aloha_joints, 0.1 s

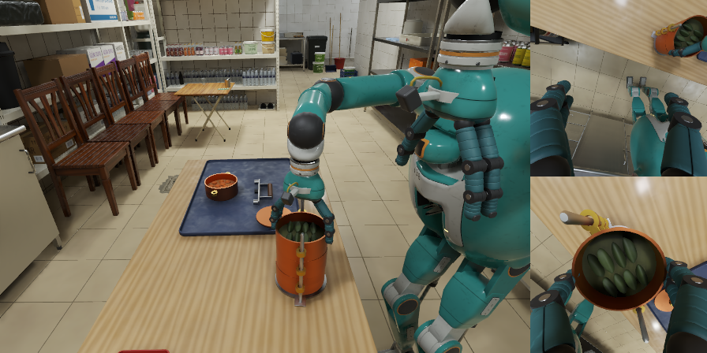R joints 104 20 -74 63 -88 89 -72, 526 58 157, 1 1 -100, 71 -70 0, 113, tips 0 -65 146, 12 65 147, -12 65 147. L joints 115 82 -68 98 -65 110 -43, 424 291 388, 0 0 -100, -1 -100 0, 126, tips 0 75 145, 12 -74 147, -12 -74 147. Torso joints 466. Base. Camera 740 603 593, -21 -86 -46, -97 25 -3
[2.002, 1.424, -1.189, 1.711, -1.132, 1.919, -0.746, 1.00, 0.000, 0.075, 0.145, 0.012, -0.074, 0.147, -0.012, -0.074, 0.147, 1.815, 0.350, -1.300, 1.092, -1.540, 1.552, -1.251, 0.89, 0.000, -0.065, 0.146, 0.012, 0.065, 0.147, -0.012, 0.065, 0.147, 0.466, 0.000, 0.000, 0.000]

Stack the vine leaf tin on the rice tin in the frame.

[2.002, 1.423, -1.189, 1.710, -1.132, 1.919, -0.746, 1.00, 0.000, 0.075, 0.145, 0.012, -0.074, 0.147, -0.012, -0.074, 0.147, 1.814, 0.349, -1.300, 1.090, -1.539, 1.550, -1.251, 0.79, 0.000, -0.062, 0.147, 0.012, 0.063, 0.148, -0.012, 0.063, 0.148, 0.466, 0.000, 0.000, 0.000]
